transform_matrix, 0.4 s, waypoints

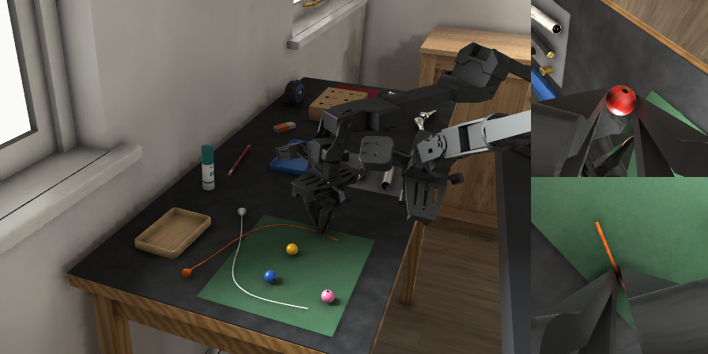R 492 -27 13, 6 9 -99, 41 91 10, 4. L 349 -29 100, 31 -54 -78, -5 81 -58, 19. Camera 308 840 570, 28 -84 -46, -94 -33 2
right matrix: -0.911 0.408 0.060 0.492 0.412 0.907 0.087 -0.027 -0.019 0.104 -0.994 0.013; gripper: 0.004
left matrix: -0.950 -0.053 0.309 0.349 -0.221 0.811 -0.542 -0.029 -0.222 -0.583 -0.781 0.100; gripper: 0.019

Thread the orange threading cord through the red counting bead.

right matrix: -0.911 0.408 0.060 0.489 0.412 0.907 0.087 -0.029 -0.019 0.104 -0.994 0.013; gripper: 0.000
left matrix: -0.950 -0.052 0.309 0.349 -0.221 0.812 -0.541 -0.029 -0.223 -0.582 -0.782 0.100; gripper: 0.009
